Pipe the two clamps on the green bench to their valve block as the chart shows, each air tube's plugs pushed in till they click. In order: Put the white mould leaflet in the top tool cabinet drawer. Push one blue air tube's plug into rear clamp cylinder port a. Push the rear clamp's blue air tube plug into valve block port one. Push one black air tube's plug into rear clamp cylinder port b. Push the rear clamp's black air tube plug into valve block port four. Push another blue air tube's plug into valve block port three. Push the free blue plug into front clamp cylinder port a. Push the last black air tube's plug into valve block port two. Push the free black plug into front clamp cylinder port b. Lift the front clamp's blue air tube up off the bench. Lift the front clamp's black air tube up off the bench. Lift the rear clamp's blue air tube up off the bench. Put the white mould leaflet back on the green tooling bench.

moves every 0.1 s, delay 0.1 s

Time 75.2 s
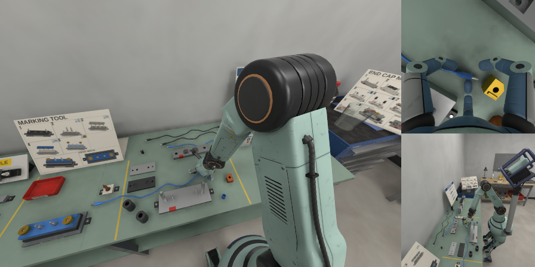C545 R499663343474593527593518531044t500470632i526515633m473515633e529524298 E485545

R493499515501507500500
R494499515500507501500
R494499514500507501500
R496499510500505500500
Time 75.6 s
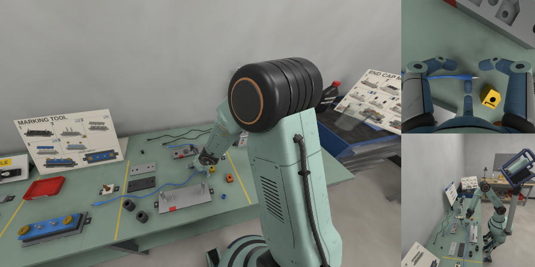C545 R496664350477593530596518521044t500470632i526515633m473515633e527526300 E485545

hold
hold
hold
hold
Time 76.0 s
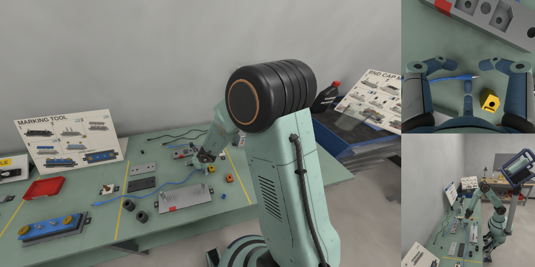C545 R495663352478593531597518517044t500470632i526515633m473515633e526526301 E485545

hold
R501500500
hold
hold
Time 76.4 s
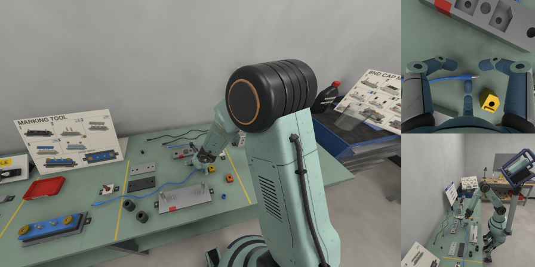C545 R495663352478593531597518517044t500470632i526515633m473515633e527526300 E485545

hold
R498491499499505497500
R495483498498511493500m501499500
R494484494497513491500
